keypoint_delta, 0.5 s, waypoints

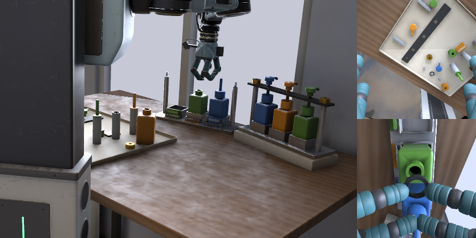R 107 336 1614, 0 100 -1, 47 1 88, 13, tips 19 -15 108, 19 15 108, -19 7 108, -19 -6 108. L -359 116 1524, 0 100 0, 100 0 -9, 112, tips 19 66 131, 19 -66 131, -19 -66 131, -19 66 131. Base. Camera 478, 2 28 96, 100 -6 0

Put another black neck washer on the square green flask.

R499520499507499512495499489t500501499i500497499m500498498r500503499 L500500500500500500500500500 B500500500
